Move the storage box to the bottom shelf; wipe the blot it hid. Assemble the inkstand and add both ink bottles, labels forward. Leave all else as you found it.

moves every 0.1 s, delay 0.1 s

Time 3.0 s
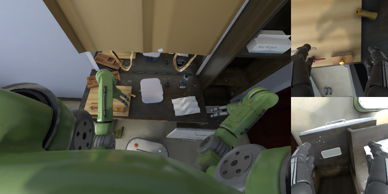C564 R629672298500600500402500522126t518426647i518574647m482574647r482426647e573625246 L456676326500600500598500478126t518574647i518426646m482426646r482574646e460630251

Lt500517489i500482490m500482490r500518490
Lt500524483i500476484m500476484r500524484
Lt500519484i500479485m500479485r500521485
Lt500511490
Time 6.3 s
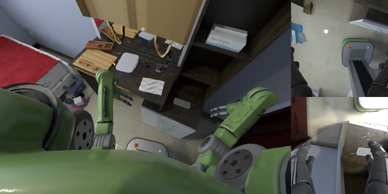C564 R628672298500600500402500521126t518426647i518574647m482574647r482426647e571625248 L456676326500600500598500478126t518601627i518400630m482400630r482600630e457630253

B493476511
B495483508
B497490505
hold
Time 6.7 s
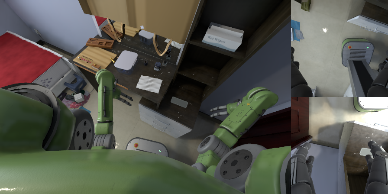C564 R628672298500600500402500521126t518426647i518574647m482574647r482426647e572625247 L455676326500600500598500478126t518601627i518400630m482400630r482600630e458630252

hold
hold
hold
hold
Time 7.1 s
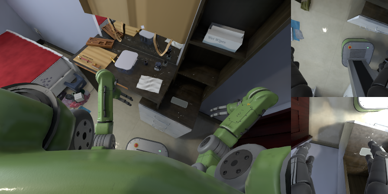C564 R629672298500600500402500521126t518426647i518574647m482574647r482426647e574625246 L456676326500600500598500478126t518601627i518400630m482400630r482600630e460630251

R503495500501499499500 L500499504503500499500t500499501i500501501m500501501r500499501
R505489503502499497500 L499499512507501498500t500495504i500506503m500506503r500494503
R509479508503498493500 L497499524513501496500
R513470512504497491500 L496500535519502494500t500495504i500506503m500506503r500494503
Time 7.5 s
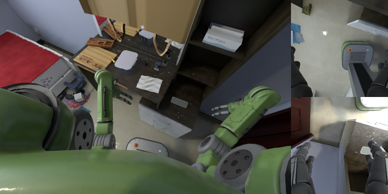C564 R630669299503600502402503520126t518426647i518574647m482574647r482426647e573624247 L456676330502600507597500478126t518598629i518403632m482403632r482597632e459631251

R518462516506495488500 L495499545525502493500t500499501i500501501m500501501r500499501
R521456518507495486500 L494499552529503492500t500494504i500508505m500508505r500492505
R523454518507494486500 L494498555530503492500t500498501i500500501m500500501r500500501
R523453518507494486500 L494499556531503492500t500497502i500505503m500505503r500495503
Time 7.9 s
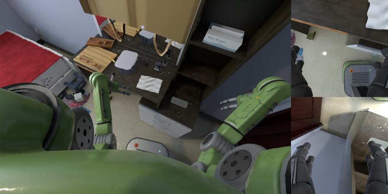C564 R640650308523597513403521513126t518426647i518574647m482574647r482426647e576621250 L454676354515588545596498473126t518592633i518410637m482410637r482590637e459638252

R523453519508495485500 L494499556531503491500t500501500i500497497m500497497r500503497
R522455519508495485500 L494499555531503491500i500498498m500498498r500502498
R519460516507495487500 L494500549528502492500
R517466513505496489500 L494500542524501494500i500498499m500498499r500502499
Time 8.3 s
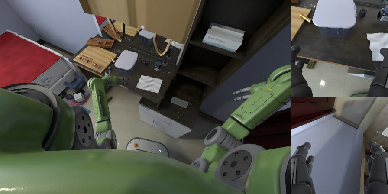C564 R649633315539589524408537510126t518426647i518574647m482574647r482426647e579618253 L452675376526563573595498468126t518593633i518408635m482408635r482592635e458641255

R512475509504497492500 L496500529518501496500
R507485505503498495500 L497500517511500497500
R503493500 L499500507506500498500
L500499502
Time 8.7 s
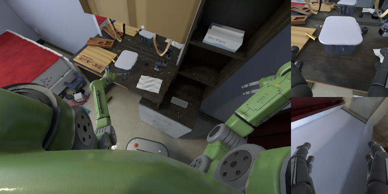C564 R654624319546584530411546508126t518426647i518574647m482574647r482426647e582617256 L451675387530545584594500467126t518593633i518407634m482407634r482593634e456643260

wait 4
L500499499
R499499499
hold
hold
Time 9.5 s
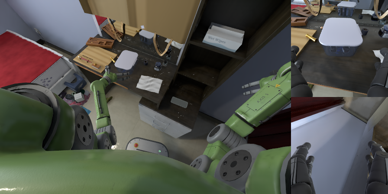C564 R654624319546584530412546508126t518426647i518574647m482574647r482426647e581617256 L451675387530544585594500467126t518593633i518407634m482407634r482593634e456643261

L501504503503500499500
L504509507506500498500
L507518514511500496500
L509524519515500494500
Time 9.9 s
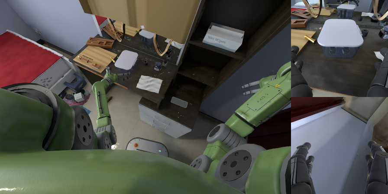C564 R654624319546584530412546508126t518426647i518574647m482574647r482426647e581617256 L453678391532535588594500466126t518593633i518407634m482407634r482593634e456644263

L509525522514499494500
L509520524511499496500
L508513525507500498500
L508507523
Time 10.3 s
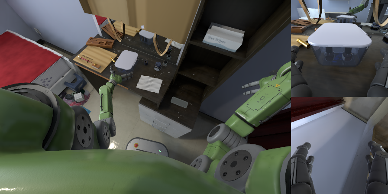C564 R654624319546584530412546508126t518426647i518574647m482574647r482426647e582617256 L457686400533519593594500467126t518593633i518407634m482407634r482593634e454644271

L507503519501500500500
L505502513
L502500506
L501500501
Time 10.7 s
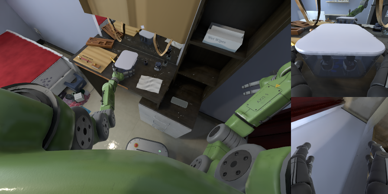C564 R654624319546584530412546508126t518426647i518574647m482574647r482426647e581617256 L459688408533517593594500467126t518593633i518407634m482407634r482593634e453641282

hold
hold
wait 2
L499498499
hold
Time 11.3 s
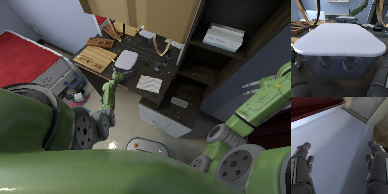C564 R654624319546584530412546508126t518426647i518574647m482574647r482426647e581617256 L459688408533518593594500467126t518593633i518407634m482407634r482593634e453641283

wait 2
Lt500494504i500506504m500506504r500494504
Lt500489508i500511508m500511508r500489508
Lt500488509i500512508m500512508r500488508
Lt500490507i500512508m500512508r500488508
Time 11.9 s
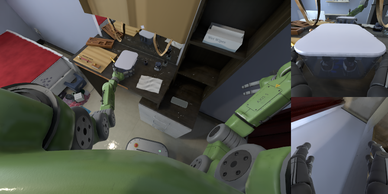C564 R654624319546584530412546508126t518426647i518574647m482574647r482426647e581617256 L459688408533518593594500467126t518588637i518411637m482411637r482589637e453641282

Lt500504498i500505503m500512507r500488507
Lt500505496i500499499m500511504r500489504
Lm500499500
Lt500485507i500522508m500520506r500479506
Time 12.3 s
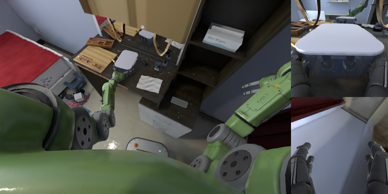C564 R654624319546584530412546508126t518426647i518574647m482574647r482426647e582617256 L459688408533518593594500467126t518587638i518417641m482423644r482578644e453641283

Lt500469511i500545511m500544508r500456508
Lt500459511i500563508m500564504r500438504
Lt500464508i500560506m500562503r500436504
Lm500562503r500436503
hold
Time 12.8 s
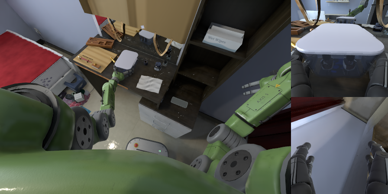C564 R654624319546584530412546508126t518426647i518574647m482574647r482426647e581617256 L459688408533517593594500467126t518578643i518422643m482424645r482576645e453641282

hold
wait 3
L499493499
L500485498501500500500
L504472493503504499500
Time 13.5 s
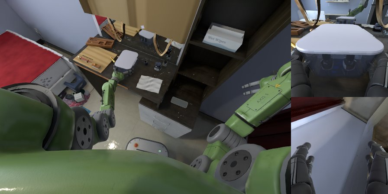C564 R654624319546584530412546508126t518426647i518574647m482574647r482426647e582617255 L459687407533518593594500467126t518579643i518422643m482424645r482576645e453641282

L511463484504509499500
L521467470503517499500r500438503
L531478459501525499500
L536485456501529499500
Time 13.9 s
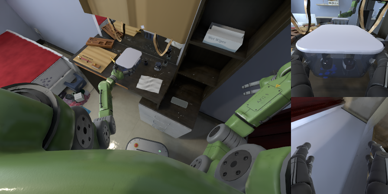C564 R654624319546584530412546508126t518426647i518574647m482574647r482426647e581617255 L466675398549515586587500450126t518579643i518422643m482424645r482576645e454643274

L539486457501530499500
L542487460502530499500
L545487462502530498500
L548487465501529498500t500466507m500563502r500437503
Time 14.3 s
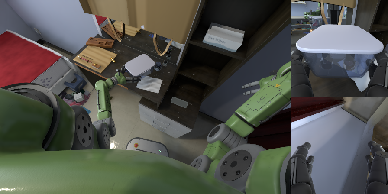C564 R654624319546584530412546508126t518426647i518574647m482574647r482426647e582617256 L484670380580515558558500419126t518579643i518422643m482424645r482576645e454644271

L551487467501527499500
L553487470501524499500
L554488472501522498500
L555488474501518498500
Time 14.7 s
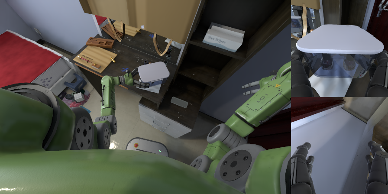C564 R654624319546584530412546508126t518426647i518574647m482574647r482426647e581617256 L506666366596516525525500403126t518579643i518422643m482425645r482576645e456642275

L556489475501514498500
L557490475500509498500
L557490474500505498500
L556490472501501498500
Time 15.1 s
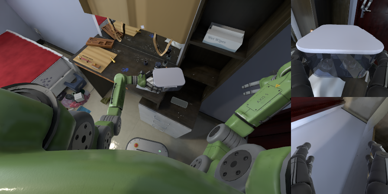C564 R654624319546584530412546508126t518426647i518574647m482574647r482426647e581617255 L530662356598515508508499400126t518579643i518422643m482425645r482576645e461642275

L556490471501496498500
L555491469500492498500
L553492468500489498500
L548493469501487498500
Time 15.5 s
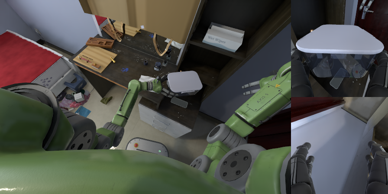C564 R654624319546584530412546508126t518426647i518574647m482574647r482426647e581617256 L554659344598516515516500401126t518579643i518422643m482425645r482576645e464644265

L540493472501487498500
L528493479501490498500
L517495486500494498500
L507497493500497498500
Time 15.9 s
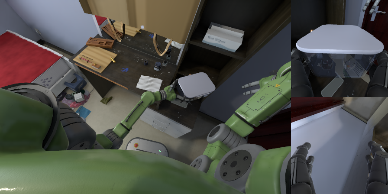C564 R654624319546584530411546508126t518426647i518574647m482574647r482426647e581617256 L569658335594515532532500405126t518579643i518422643m482425645r482576645e462645255

hold
hold
hold
L502498504
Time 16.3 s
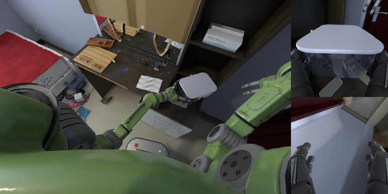C564 R654624319546584530411546508126t518426647i518574647m482574647r482426647e581617256 L570658334593515533533500406126t518579643i518422643m482425645r482576645e462645254

L506498511t500467507i500558506m500564502r500436503
L511498521
L515498530501500499500
L518498537
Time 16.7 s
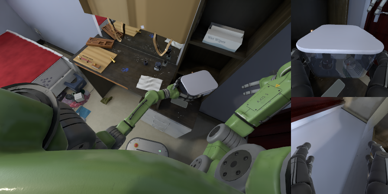C564 R654624319546584530412546508126t518426647i518574647m482574647r482426647e581617256 L574658341593514533533500406126t518579643i518422643m482425645r482576645e466644259

L520498540
L521498540
L520498539
L518498536
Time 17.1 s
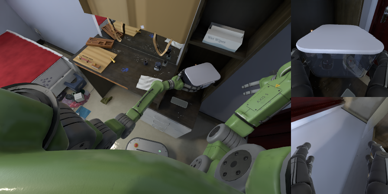C564 R654624319546584530411546508126t518426647i518574647m482574647r482426647e581617255 L583658358594514533533500406126t518579643i518422643m482425645r482576645e477640274

L515500531
L509504520
L504508510
L501510503501500499500
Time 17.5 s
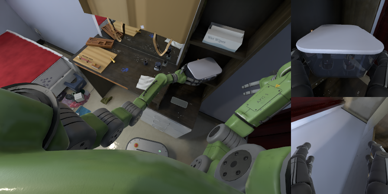C564 R654624319546584530411546508126t518426647i518574647m482574647r482426647e581617255 L589660369593514533533500406126t518579643i518422643m482425645r482576645e485633287

L499507500
L498504499t500468507r500435503
hold
hold
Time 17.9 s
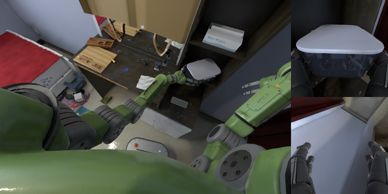C564 R654624319546584530412546508126t518426647i518574647m482574647r482426647e581617256 L590663371594513533533501406126t518579642i518422643m482425645r482576645e487632290

hold
L498501498500499500500t500484506i500529508m500533507r500467508
Lt499500500i500500501m500500501r500500501
Lt500501500i500499500m500499500r500501500
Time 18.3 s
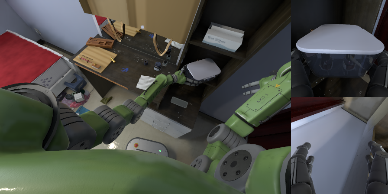C564 R654624319546584530411546508126t518426647i518574647m482574647r482426647e581617256 L590663371593514534534501406126t518580642i518422643m482425645r482577644e487632290

Lt500501500i500499499m500498500r500501500
Lt500501501i500500499m500499500
Lt500502499i500499498m500498499r500501499
L499499499t500506496i500490493m500494495r500506495
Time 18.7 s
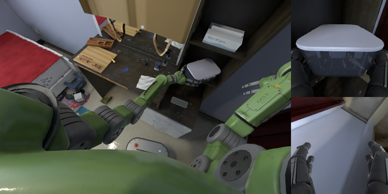C564 R654624319546584530411546508126t518426647i518574647m482574647r482426647e581617256 L590663370593514534534501406126t518583642i518419642m482421645r482579644e487632290

Lt500509493i500481487m500489492r500511492
Lt500511491i500480488m500485489r500515490
Lt500513489i500487492m500481488r500518489
Lt500510491m500485490r500514491
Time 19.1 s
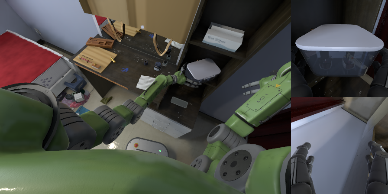C564 R654624319546584530411546508126t518426647i518574647m482574647r482426647e581617256 L590663370593513534534501406126t518593634i518401631m482410636r482591636e487632290

Lm500491494
Lt500502498
hold
L496497498
L491495495499501501500
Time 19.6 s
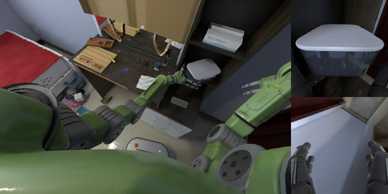C564 R654624319546584530411546508126t518426647i518574647m482574647r482426647e581617256 L590663370593513534534501406126t518600627i518399629m482398629r482602629e487633289

L485496489498501504500
L480497482496501510500
L480499472495501513500
L484498462495500514500
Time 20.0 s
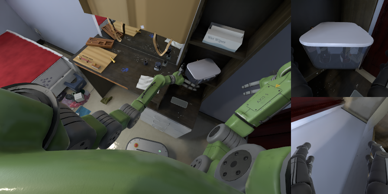C564 R654624319546584530411546508126t518426647i518574647m482574647r482426647e581617255 L584663366592521532532500405126t518600627i518399629m482398629r482602629e482636284

L493499455496501512500e486510471
L501499453497503508500e490508476
L507499453498505506500e493505480
L509499452499507505500e494503483
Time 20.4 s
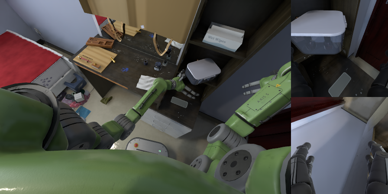C564 R654623319546584530411546508126t518426647i518574647m482574647r482426647e581616256 L581662349588538529531500405126t518600627i518399629m482398629r482602629e476640272

L510499453499507504500e495503485
L511499455499507504500
L515499460499507503500
L520499466499508501500
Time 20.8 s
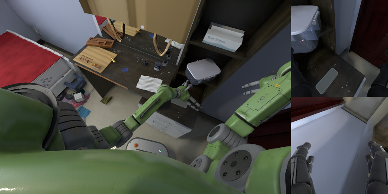C564 R654624319546584530411546508126t518426647i518574647m482574647r482426647e581617256 L585663329587545520522501403126t518600627i518399629m482398629r482602629e474641265

L525499480499507500500
L527499498500505500500
L520499512
L506498518
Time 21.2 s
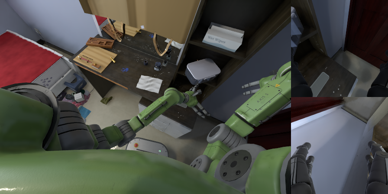C564 R654624319546584530412546508126t518426647i518574647m482574647r482426647e581617256 L597663321588546512513501401126t518600627i518399629m482398629r482602629e481639268

L494499520
L489498519
L487499519
L487499519
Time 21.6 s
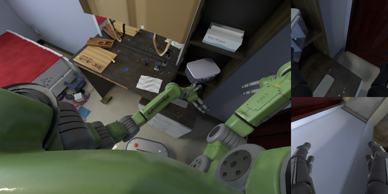C564 R654624319546584530411546508126t518426647i518574647m482574647r482426647e581617256 L596663328588546511513500401126t518600627i518399630m482398629r482602629e482638271

L488499520i500498499
L489499521i500497498
L490499521
L492499521
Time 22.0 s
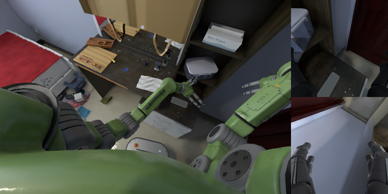C564 R654624319546584530411546508126t518426647i518574647m482574647r482426647e581617256 L591663337588546511513501401126t518600627i518399630m482398629r482602629e482637275

L494499521i500498498
L497499521
L497498515
L497498505i500490491
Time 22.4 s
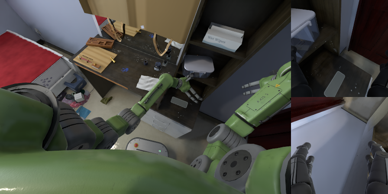C564 R654624319546584530412546508126t518426647i518574647m482574647r482426647e581617256 L589663346588546512513501401126t518600627i518405635m482399629r482602629e483636280

L494498490i500489490
L489496475i500491492
L487496469i500495495
L490497473i500498499
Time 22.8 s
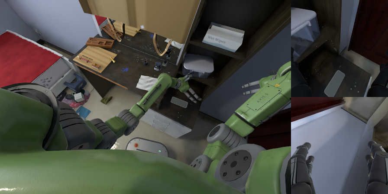C564 R654624319546584530411546508126t518426647i518574647m482574647r482426647e581616255 L586662342588547512513500401126t518600627i518398629m482398629r482602629e480637275

L494498484i500500499
L497499494i500501500
Li500501501
hold
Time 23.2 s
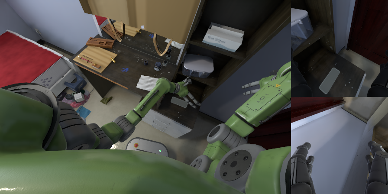C564 R654624319546584530412546508126t518426647i518574647m482574647r482426647e581617256 L584661335588546512513501401126t518600627i518400630m482398629r482602629e477639271

hold
B501502499
B502507496
B504514492
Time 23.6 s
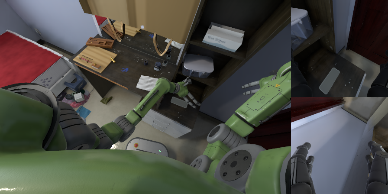C564 R654624319546584530411546508126t518426647i518574647m482574647r482426647e581617256 L583662335588547512513501401126t518600627i518397629m482398629r482602629e476639271

B507522489
B510530485
B512537481
B514544477
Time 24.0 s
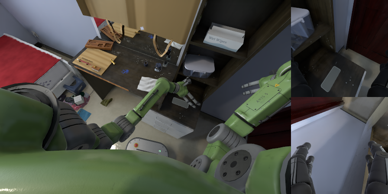C564 R653624320546584530411546508126t518426647i518574647m482574647r482426647e580617257 L583662336588547512513501401126t518600627i518397629m482398629r482602629e475639272

B516549474
B518554472
B519558470
B521562467
